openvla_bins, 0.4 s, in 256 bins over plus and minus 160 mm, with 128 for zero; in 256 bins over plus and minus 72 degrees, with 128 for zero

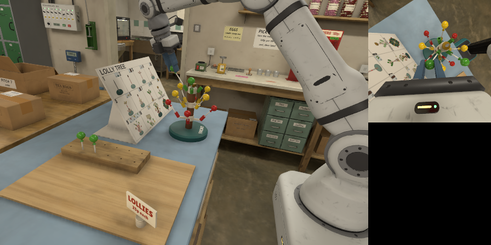R -43 -211 810, 28 78 57, 69 25 -68, 23. Base. Camera 421, 8 -90 -42

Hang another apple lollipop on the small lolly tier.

137 141 133 128 128 128 0 128 128 128
